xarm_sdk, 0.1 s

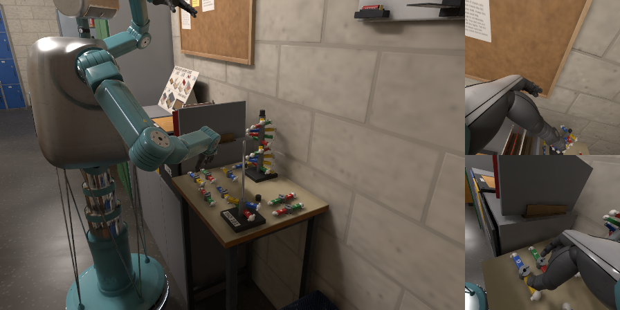R 385 -183 76, -24 35 -91, 83 56 0, 32, tips 16 14 125, 15 79 126, 7 43 74. L 433 51 666, 31 -78 -55, -92 -39 4, 96, tips 15 12 123, 21 -106 124, 4 -106 125. Base. Camera -58 -1225 595, 45 80 -38, 87 -49 0
right.set_servo_cartesian([385.0, -182.6, 76.4, -179.9, -25.0, 124.3])
right.set_gripper_position(288)
right.move_thumb(15.5, 13.7, 124.7)
right.move_index(15.0, 79.1, 125.5)
right.move_middle(6.6, 43.4, 74.4)
left.set_servo_cartesian([432.7, 51.3, 666.3, 176.3, -56.7, -63.8])
left.set_gripper_position(850)
left.move_thumb(15.2, 11.9, 123.1)
left.move_index(21.2, -105.6, 124.2)
left.move_middle(4.1, -106.2, 125.3)
base.move(0.0, 0.0, 0.0)

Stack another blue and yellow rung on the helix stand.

right.set_servo_cartesian([382.5, -176.7, 66.3, -179.9, -24.9, 125.0])
right.set_gripper_position(284)
right.move_thumb(15.6, 13.7, 124.7)
right.move_index(15.1, 79.1, 125.5)
right.move_middle(6.6, 43.4, 74.5)
left.set_servo_cartesian([432.6, 51.4, 666.3, 176.3, -56.7, -63.8])
base.move(-0.1, -0.1, 0.0)
